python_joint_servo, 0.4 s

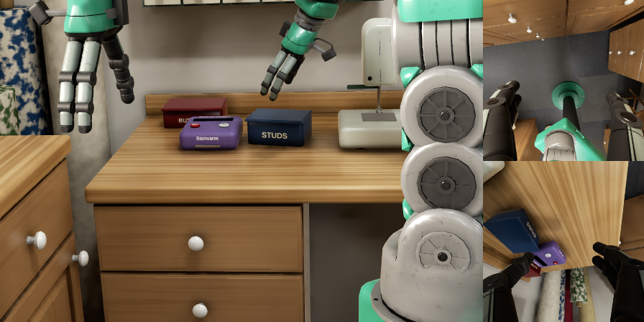R joints -5 18 -4 11 16 19 -121, 856 0 180, 40 24 -89, -62 78 -6, 90, tips 0 -54 145, 12 53 147, -12 53 147. L joints 42 2 6 23 -12 27 97, 335 536 310, 0 0 -100, 75 -67 0, 126, tips 0 75 145, 12 -74 147, -12 -74 147. Camera -598 789 530, 86 -41 -30, -44 -90 -4
right.servo_j([-0.090, 0.312, -0.077, 0.190, 0.278, 0.331, -2.119])
right.gripper.move(0.090)
right.move_thumb(0.000, -0.054, 0.145)
right.move_index(0.012, 0.053, 0.147)
right.move_middle(-0.012, 0.053, 0.147)
left.servo_j([0.730, 0.027, 0.100, 0.409, -0.204, 0.476, 1.696])
left.gripper.move(0.126)
left.move_thumb(0.000, 0.075, 0.145)
left.move_index(0.012, -0.074, 0.147)
left.move_middle(-0.012, -0.074, 0.147)

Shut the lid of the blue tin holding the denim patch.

finish()
